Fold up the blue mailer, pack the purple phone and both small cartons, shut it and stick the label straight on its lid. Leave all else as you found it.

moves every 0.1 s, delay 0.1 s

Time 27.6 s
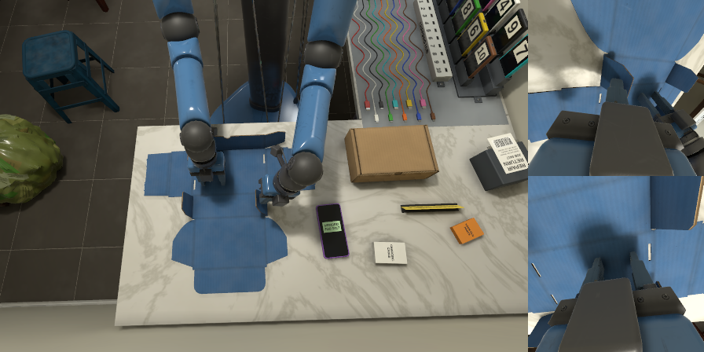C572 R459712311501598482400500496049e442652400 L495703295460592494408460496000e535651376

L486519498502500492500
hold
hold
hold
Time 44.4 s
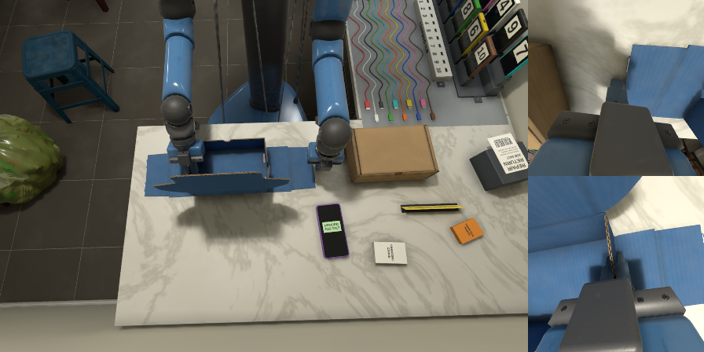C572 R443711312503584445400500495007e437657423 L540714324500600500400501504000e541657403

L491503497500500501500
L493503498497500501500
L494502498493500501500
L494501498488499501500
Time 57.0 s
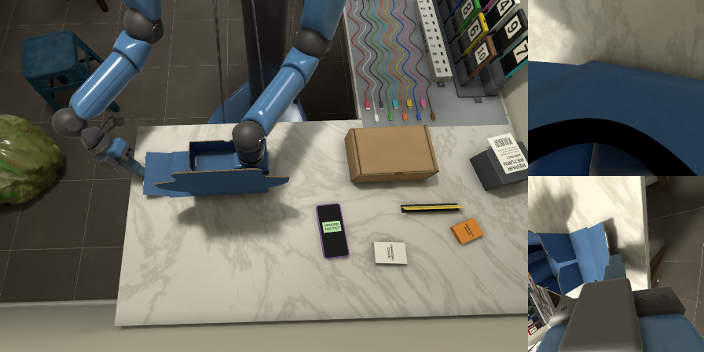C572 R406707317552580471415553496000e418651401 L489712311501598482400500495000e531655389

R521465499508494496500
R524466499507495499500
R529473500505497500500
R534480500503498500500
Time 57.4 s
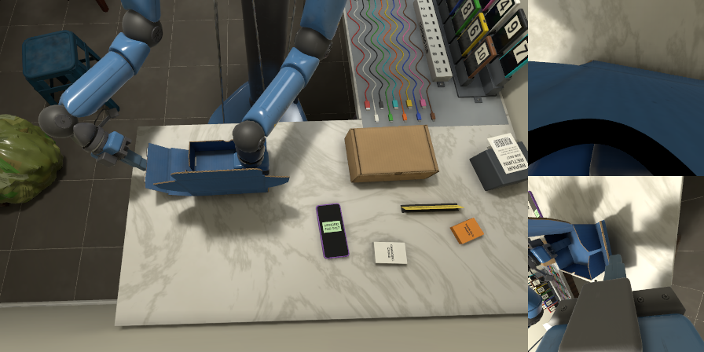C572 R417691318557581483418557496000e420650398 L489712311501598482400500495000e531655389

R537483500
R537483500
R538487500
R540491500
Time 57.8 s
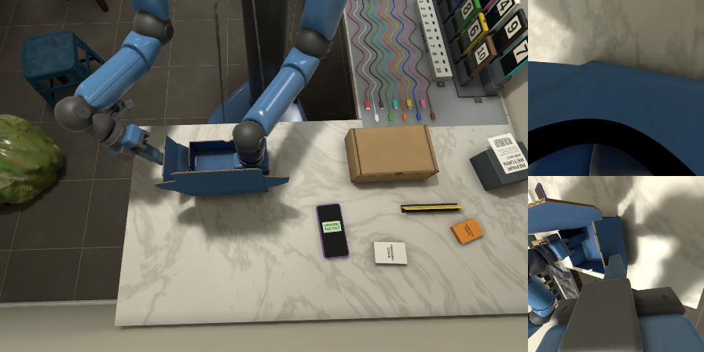C572 R431684318557581485418557496000e424651400 L489712311501598482400500495000e531655389

R540495500
R539499499500500501500
R535510496497502505500
R530521492494503509500
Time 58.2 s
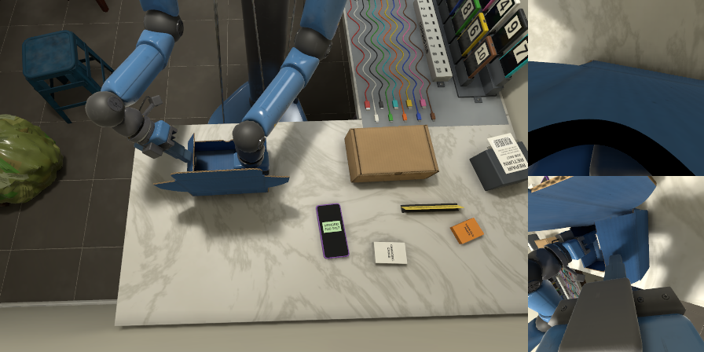C572 R450683319553583483416553496000e432653405 L489712311501598482400500495000e531655389

R520525490492504512500
R511524488491504514500
R504523488490504515500
R500522488490504515500
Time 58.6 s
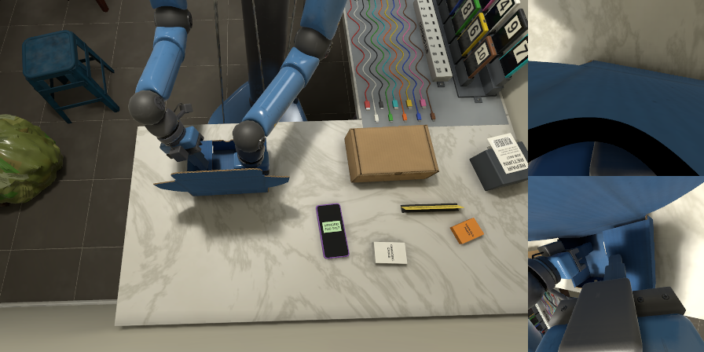C572 R457693315534589469406534495000e436655412 L489712311501598482400500495000e531655389

R498520488490503515500
R496519490491502514500
R497512493494501509500
hold
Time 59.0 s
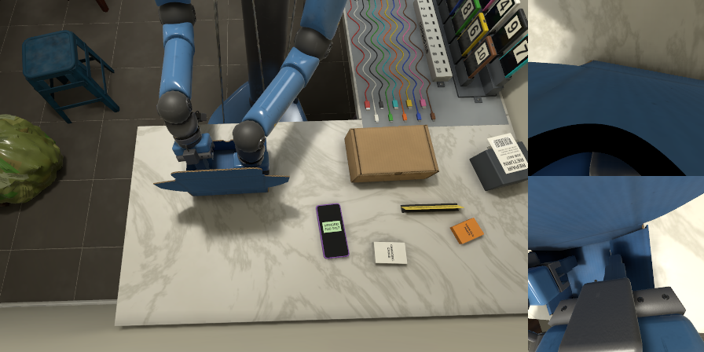C572 R456700312515589457401514495000e438656416 L489712311501598482400500495000e531655389

R499503497
hold
R498504497500500501500
R495509495498501506500 L500513499
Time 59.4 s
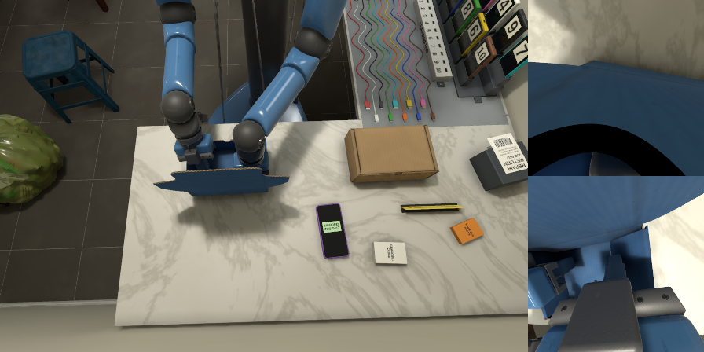C572 R456700312514589456401513495000e438656416 L489712311501598482400500495000e531655389

R491515493495501512500 L500514499
R488519493494500515500 L500515498
R487520494494500515500
R487514495494499514500 L501515499
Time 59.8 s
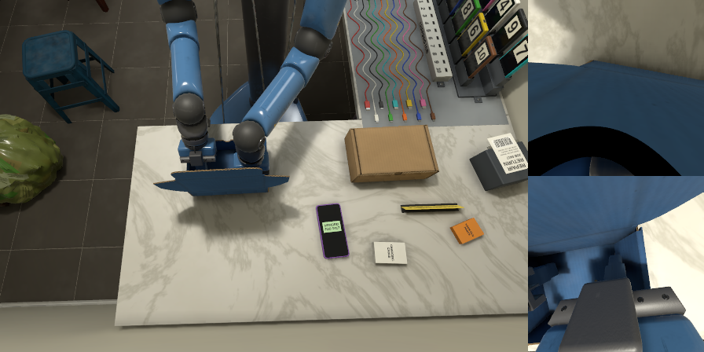C572 R452706311498586449400495495000e438656418 L489712311501598482400500495000e530655389

R487506496493499513500 L502515499
R485502496492499511500 L503515499
R483501496492499508500 L506516499
R482499496492499505500 L507516499
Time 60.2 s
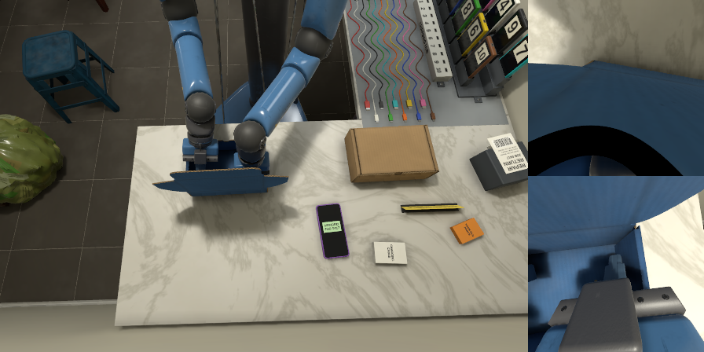C572 R448707310486577438403477494000e438657423 L489712311499598482400498495000e531655389

R484498497492499503500 L508517500
R488498497493500502500 L508517500
R493498497494500501500
R495503497496500502500
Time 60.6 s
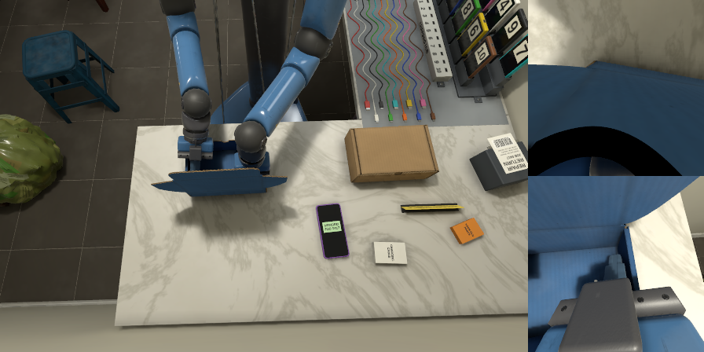C572 R445706310486570430403476495000e437657428 L489712311498598482400497495000e531655389

R495509497
R495516497
R494520497 L507517500501500497500
R493519498502501500500
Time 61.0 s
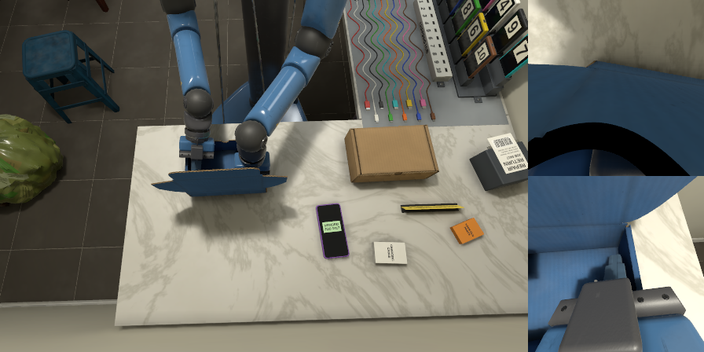C572 R446707310486567427404474495000e436657428 L489712311498598482400497495000e531655389

hold
hold
hold
R501495501505501492500 L502515499
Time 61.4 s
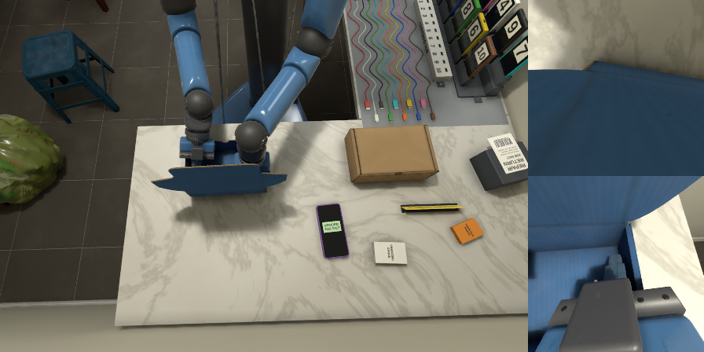C572 R446708310485568428404473495000e436657428 L489712311498598482400497495000e531655389

R506476505510502485500 L497513498
R505463507513501481500 L496512498
R501464510517500479500
R493470507518499479500
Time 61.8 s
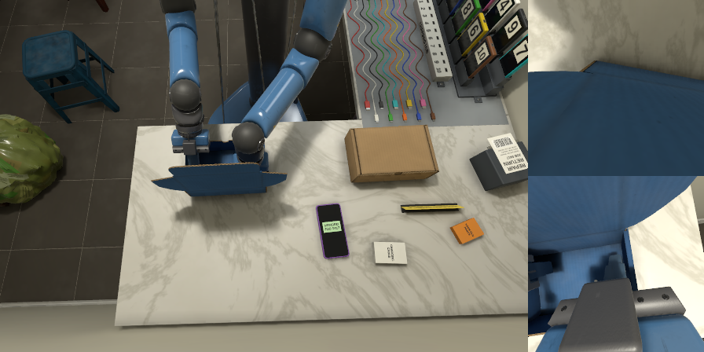C572 R448697314500580440400495494000e436657427 L489712311501599483400500495000e530655388

R485477501518498480500
R474486493518496479500
R465493487518494479500
R460496483518493480500
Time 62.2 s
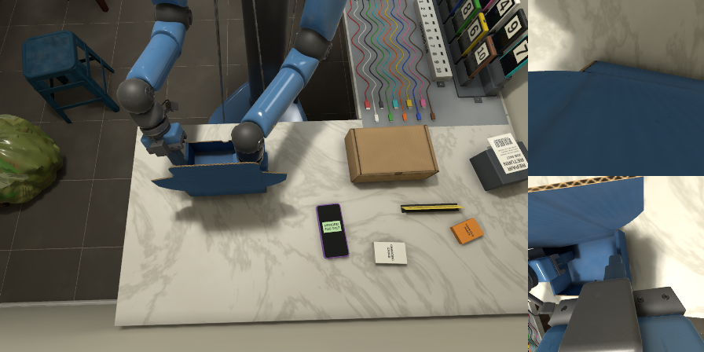C572 R439688314528589464404527494000e435656414 L489712311501599483400501495000e530654388

R461496481517494481500
R470497476514495484500
R481499470511495487500
R489501469509496490500
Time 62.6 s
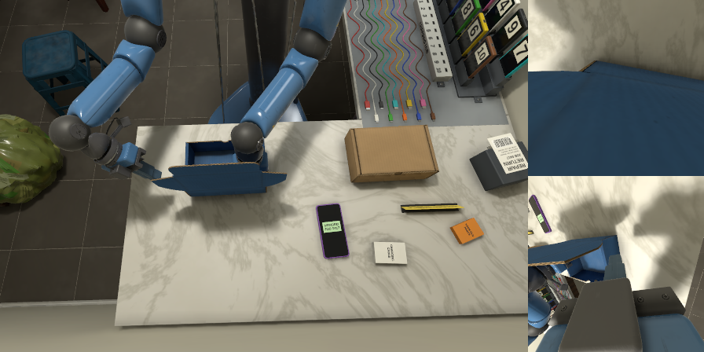C572 R425686305554583487416553494000e422646390 L489712311502599483400501495000e530654388

R499501470507497493500
R506501471505497494500
R511501474505497495500
R526498486504497498500
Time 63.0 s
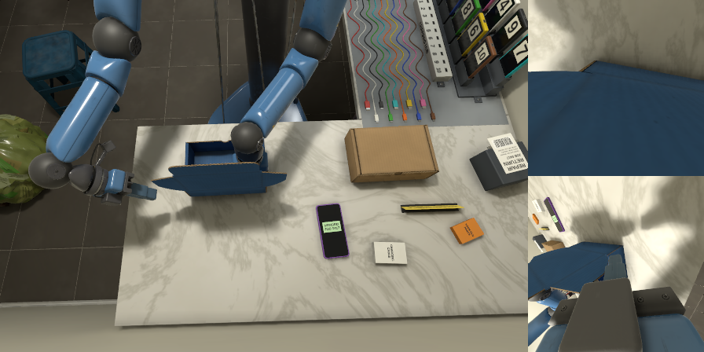C572 R426685293564577498423563495000e415631370 L489712311502599483400501495000e530654388

R538496499503498500500
R521502513502499500500
R496507522
R490510526498503499500
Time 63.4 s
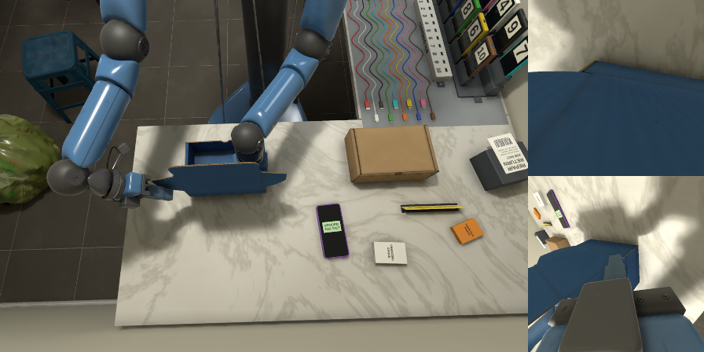C572 R436684295564577503423564495000e419630368 L489712311501599483400500495000e530654388

R498508527494505499500
R510506525491507501500
R520504520488510502500
R526504514487510504500
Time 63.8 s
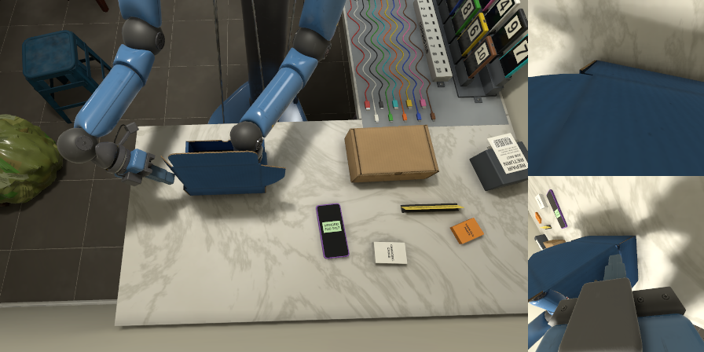C572 R437686306563577488422563495000e422645386 L489712311502598483400501495000e530654388

R526505508487510506500
R525506500487509508500
R525506495487507509500
R523502484488506510500
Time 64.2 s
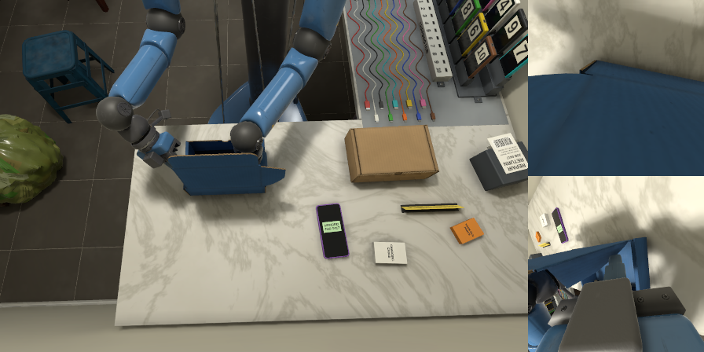C572 R447687309551578463415553495000e431654406 L489712311502598483400501495000e530654388

R520499477491505510500
R512499482
hold
R500502497499500500500
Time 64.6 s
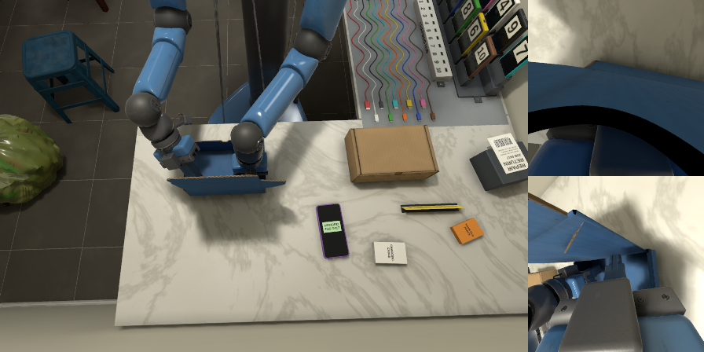C572 R454686303539578452410543495000e435655409 L489712311501599483400500495000e530654388

R499502497
hold
R500502500501500501500
R505501513504500504500
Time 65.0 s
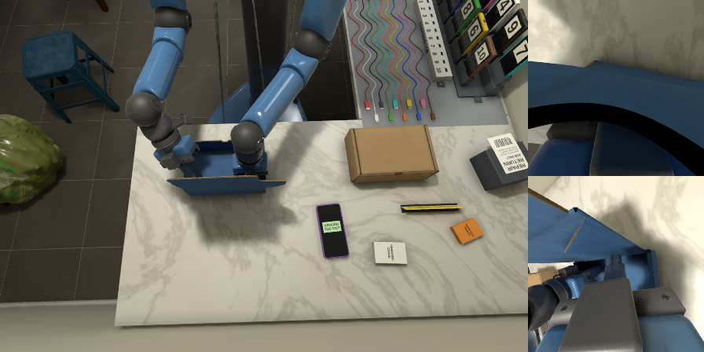C572 R454686303539578451410542495000e435655410 L489712311501599483400500495000e530654388

R509501528506499508500
R508506532507499512500
R505512529508499515500
R504516523508498515500
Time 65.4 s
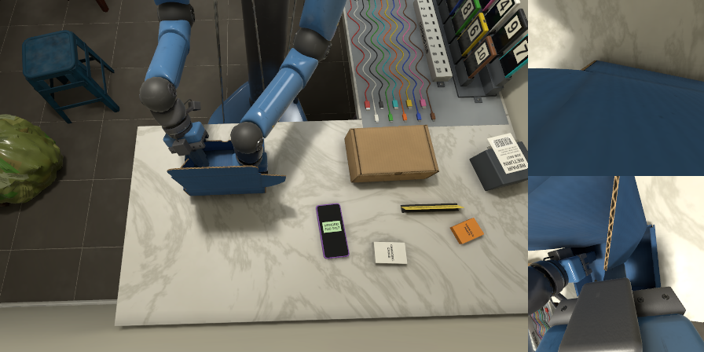C572 R458687316528587459404529497000e437656416 L489712311501599483400500495000e530654388

R502519517508498515500
R501526507508499514500
R502530496508499513500 L498509499
R502529483508499509500 L497493506
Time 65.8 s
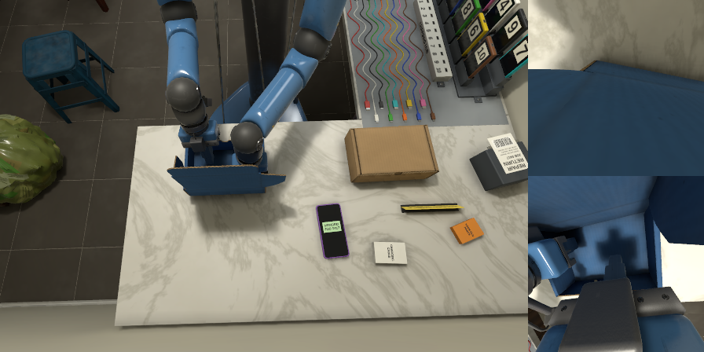C572 R459697322508595470400507497000e438656417 L489712311501599483400500495000e530654388

R501524475508499505500 L495473514499501501500
R501516475507500503500 L499457516498501505500
R501511480505500501500 L505454517498501511500
R501510489503500500500 L516459513498500517500
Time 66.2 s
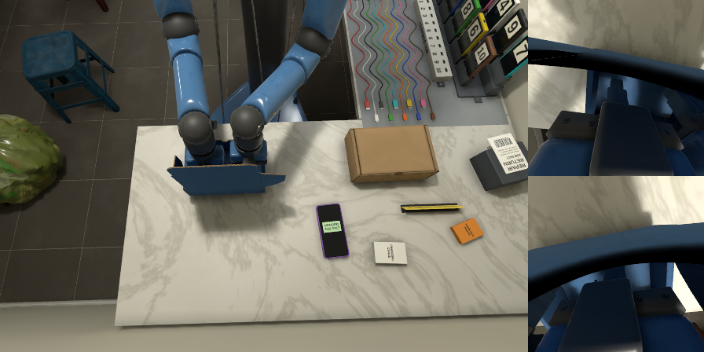C572 R459707311501598482400500496000e442652400 L488697317493598482400492497000e534656395

R501512497 L527468505498500521500
R500512500 L536481495500501521500
R500511499 L541491488501501519500
R500512499 L543495484502501518500
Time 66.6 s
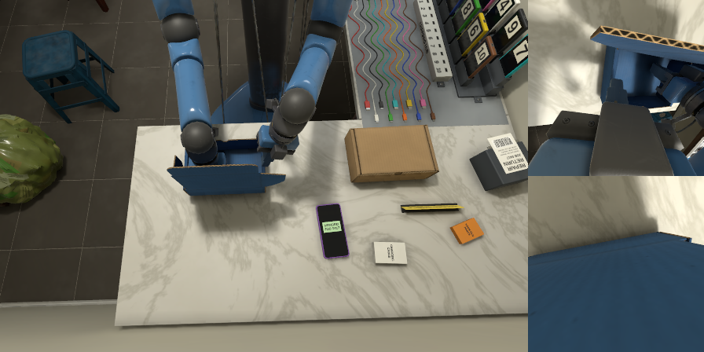C572 R460711310501599483400500497000e443651398 L500688317466592481406465497000e540657401

R500512500 L541496482503501517500
L531498472504502515500
R499511500 L519501461505503512500
L504501456506504510500
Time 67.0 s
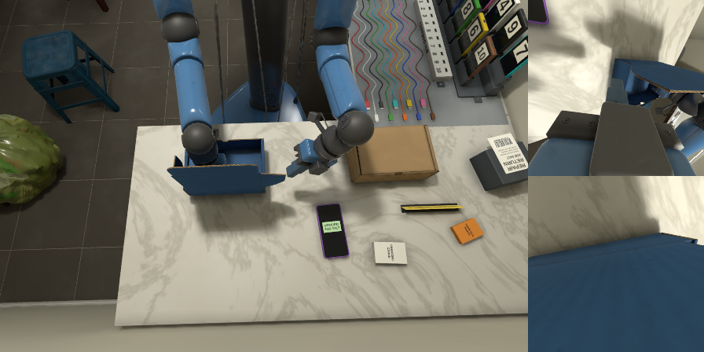C572 R460712310501598482400500497000e443651398 L516686307444582487418443498000e542656395

L489499459506505508500
L471495475505504504500
L461493494503502501500
L478499512
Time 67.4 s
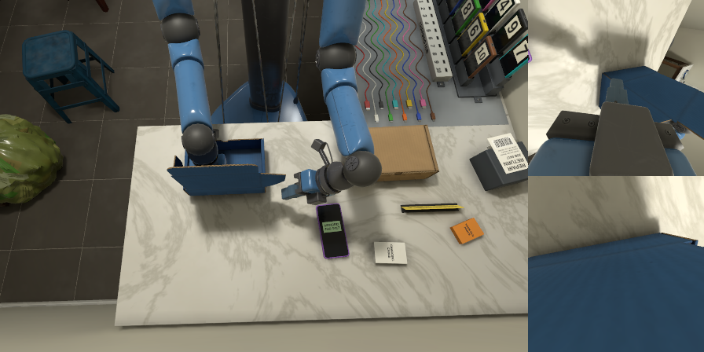C572 R460713310501599483400500497000e443651398 L506684294435576497424435498000e542651374

L500506523
L505509528498497500500
L497507528495495500500
L485504523491492498500
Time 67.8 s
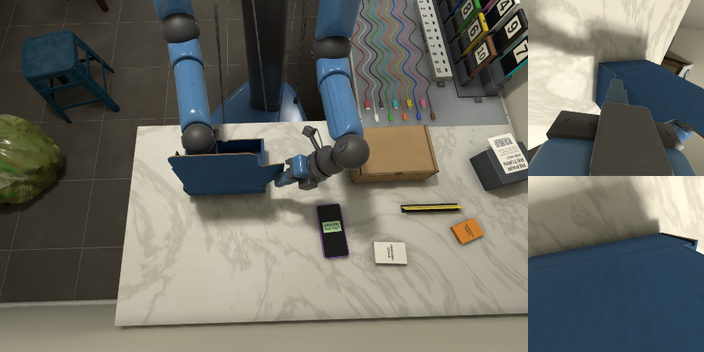C572 R460713310501598483400500497000e443651398 L506686304436576493424435497000e542654384

L476503518488490496500
L473503511486490493500
L473504505486490491500
L476505497487491490500
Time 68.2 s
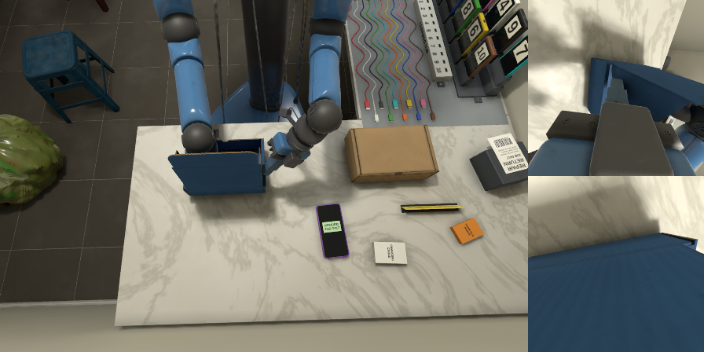C572 R460713310501598482400500497000e443651398 L496687311447578466418443497000e542657408

L478504489488492489500
R500511500 L479501479490494489500
L481498473493497491500
L487498480496498495500
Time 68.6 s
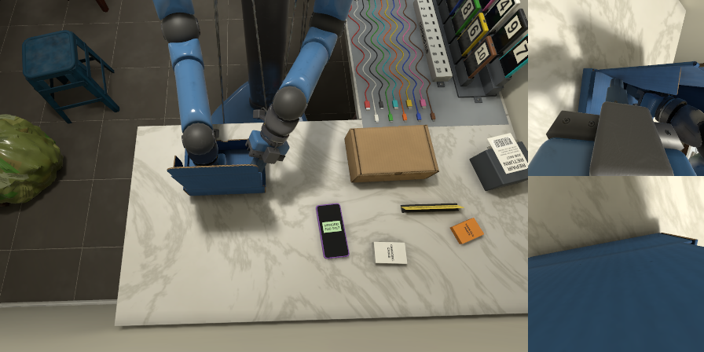C572 R460713310500598482400500497000e443651398 L488687306462578451411455497000e542657408

L496500493499500499500
L509503512506503505500
L518504527512506510500
L524500528515508509500
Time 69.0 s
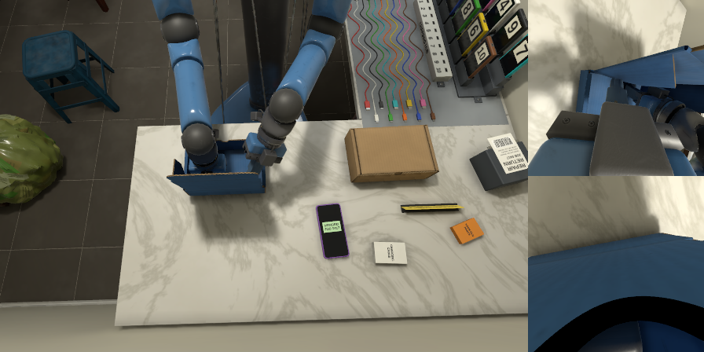C572 R460713310501598483400500497000e443651398 L489687308459579455412453497000e541657406

L527496524515509506500
L523494528512508501500
L517495533508505497500
L509497522504502497500
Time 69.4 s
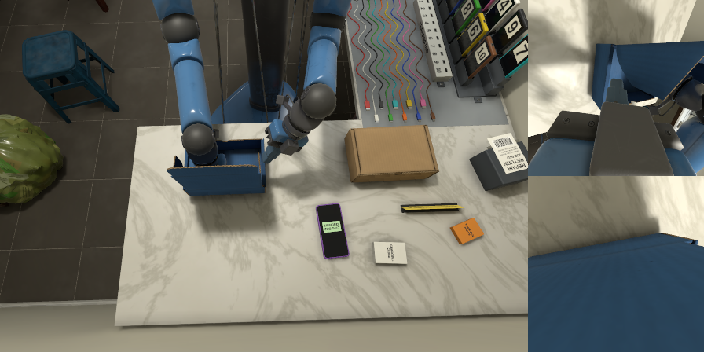C572 R460713310501599483400500497000e443651398 L500685323451584476414449497000e542657412

L503500507
hold
hold
hold
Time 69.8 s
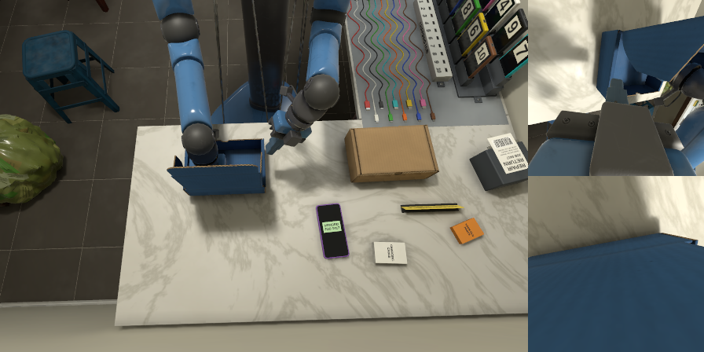C572 R460713310501598483400500497000e443651398 L501684325451584477414450497000e543657414

R500503500 L521504495500500500540
R501494501 L541506490500500500540
R504480506 L547505478500500499540
R508468512 L545502467501500498540
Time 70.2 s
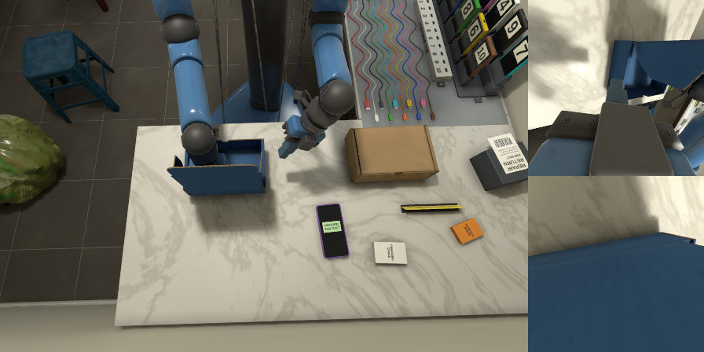C572 R460710310501599483400500497000e443651398 L512686322451585478414450497001e542657413

R509463517 L542500458502499492540
R505463517498500500500 L539501451503499485540
R486471512488500498500 L534505447503499482540
R467479506479500496500 L531510445503498481540
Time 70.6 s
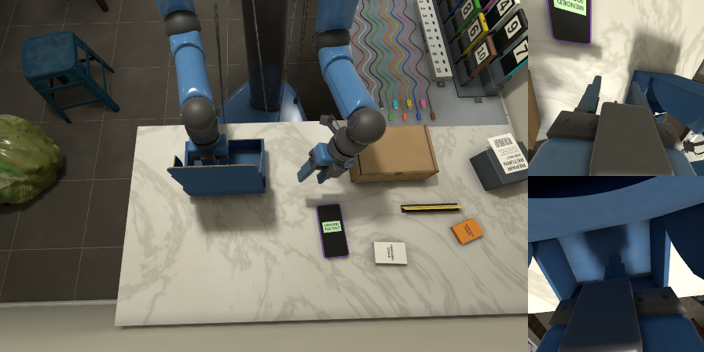C572 R462695317501598478400500496000e443653403 L530687302464591480407463495059e543656394

R457485505477500498500 L528517446503498481528
R454488506479501500500 L526523449503499481500
R454491505485501502500 L524527457503499483500
R453494502493501504500 L522527467502499486500
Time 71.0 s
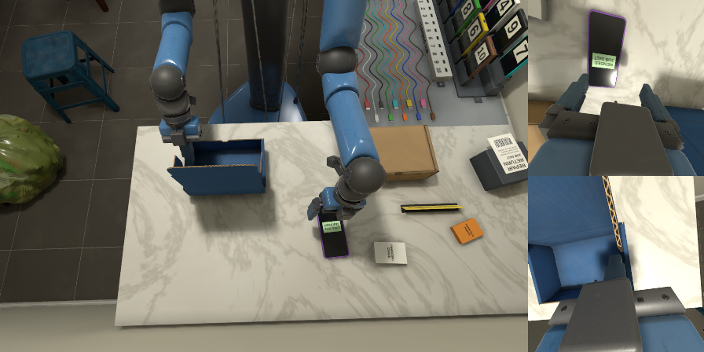C572 R441688319503585448400501497000e436657428 L544697278493599486401492491094e544647366

R451495499505501504500 L513517481501499491500
R449495497515500502500 L504505493
R454496496520500500500
R462497496521500499500 L499500500
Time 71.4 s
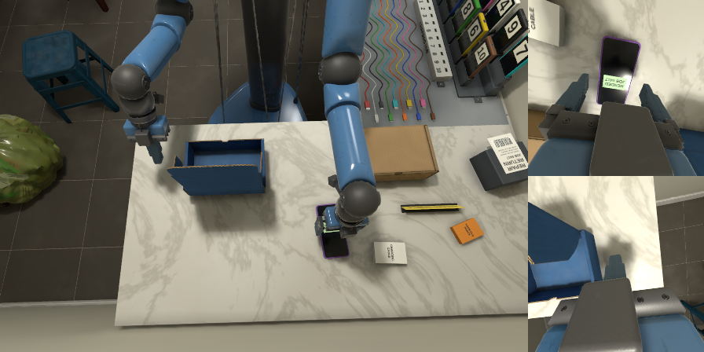C572 R420686318500593463400499497000e433656415 L547701273501599487400500490094e543644361

R479498498513500499500
R494499500
hold
hold
